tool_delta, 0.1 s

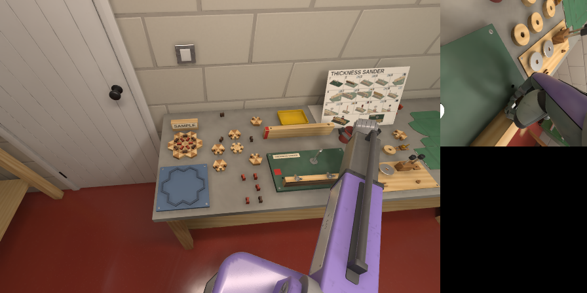R 548 787 449, -45 78 -43, 86 51 3, 0, tips 17 35 121, 16 63 122, 7 32 71, -6 27 62, -17 31 56. Base. Camera 831, 0 80 61, 100 0 0

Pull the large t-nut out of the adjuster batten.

R501501501491501504500t500500499i500500500m500500500r499501501l501500500
